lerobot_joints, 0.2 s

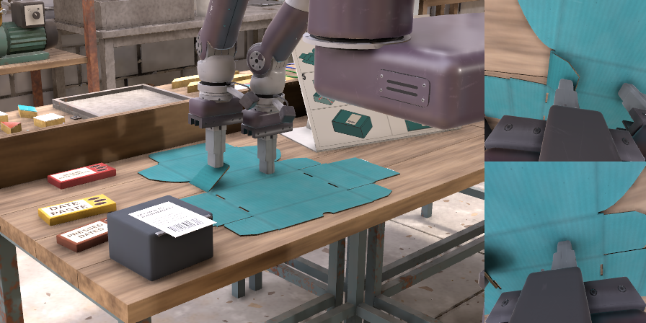R joints -16 84 10 49 0 37 17, 543 -48 15, 0 0 -100, -1 -100 0, 0. L joints -14 74 19 49 -3 39 17, 546 76 52, -1 4 -100, 1 -100 -4, 0. Torso joints 861. Base. Camera -585 819 493, 77 -55 -31, -58 -81 0
{"right_j1.pos": -16.4, "right_j2.pos": 84.1, "right_j3.pos": 10.3, "right_j4.pos": 48.8, "right_j5.pos": -0.2, "right_j6.pos": 36.9, "right_j7.pos": 17.0, "right_grip.pos": 0, "left_j1.pos": -13.9, "left_j2.pos": 73.6, "left_j3.pos": 19.3, "left_j4.pos": 48.9, "left_j5.pos": -3.1, "left_j6.pos": 39.5, "left_j7.pos": 16.8, "left_grip.pos": 0, "t1.pos": 861.0, "forward.pos": 0.0, "left.pos": 0.0, "turn_left.pos": 0.0}

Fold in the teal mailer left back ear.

{"right_j1.pos": -16.3, "right_j2.pos": 86.0, "right_j3.pos": 9.8, "right_j4.pos": 47.2, "right_j5.pos": 0.0, "right_j6.pos": 36.8, "right_j7.pos": 16.9, "right_grip.pos": 0, "left_j1.pos": -14.7, "left_j2.pos": 78.7, "left_j3.pos": 17.6, "left_j4.pos": 44.9, "left_j5.pos": -2.7, "left_j6.pos": 39.9, "left_j7.pos": 17.2, "left_grip.pos": 0, "t1.pos": 860.3, "forward.pos": 0.0, "left.pos": 0.1, "turn_left.pos": 0.0}
